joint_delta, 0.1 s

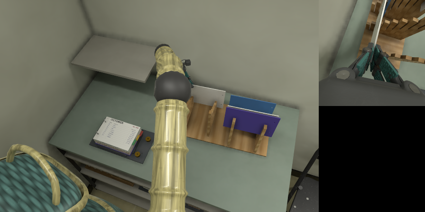R joints 114 -15 20 57 -44 -75 129, 918 13 179, 3 -52 -86, -100 -6 0, 3. Torso joints 711. Base. Camera 91 -293 1213, 51 31 -80, 39 -92 -11

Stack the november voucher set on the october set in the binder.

R538527518521524505474497 B500500500
